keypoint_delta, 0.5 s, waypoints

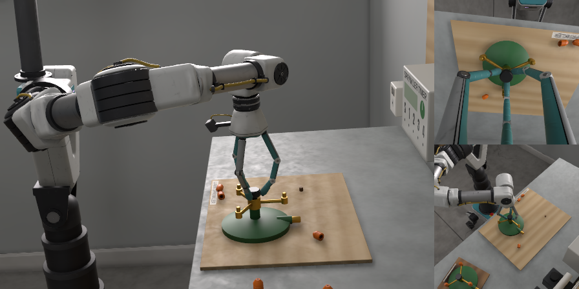R 33 619 1343, 1 100 0, 46 -1 89, 27, tips 0 -20 199, 17 9 199, -17 11 200. Base. Camera 718, -3 35 94, 100 8 0

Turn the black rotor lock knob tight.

R501500500508500492490500509t500499500i501501500m499501500 B500500500
